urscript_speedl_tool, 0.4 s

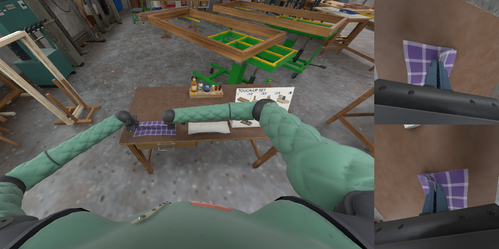R -106 746 576, -1 92 40, 2 40 -92, 3. L -374 746 565, -1 92 40, -2 -40 92, 3. Base. Head -3 52. Camera 1641, 0 79 62, 100 0 0

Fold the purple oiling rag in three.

speedl(in_tool([0.000, 0.116, 0.016, 0.29, 0.01, 0.00]), a=5) # right
rq_move(221) # right
speedl(in_tool([0.000, -0.116, 0.016, -0.30, 0.01, 0.01]), a=5) # left
rq_move(221) # left
set_base([0.000, 0.000, 0.000])
set_head([0.00, 0.00])
